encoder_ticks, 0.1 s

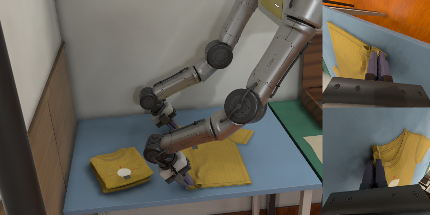R joints 24 -5 7 43 -8 -101 89, 405 -203 23, -58 0 -82, -82 0 58, 4. L joints 29 9 -43 44 41 -96 -70, 405 178 25, -57 1 -82, 82 0 -57, 4. Torso joints 555. Base. Camera 544 1344 907, -5 -89 -45, -99 9 -7
2318,1989,2125,2536,1952,894,3062,4,2376,2151,1560,2544,2518,959,1257,4,555,0,0,2048

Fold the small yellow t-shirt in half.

2318,1989,2125,2537,1952,891,3062,1,2378,2150,1560,2542,2518,958,1256,2,555,0,0,2048
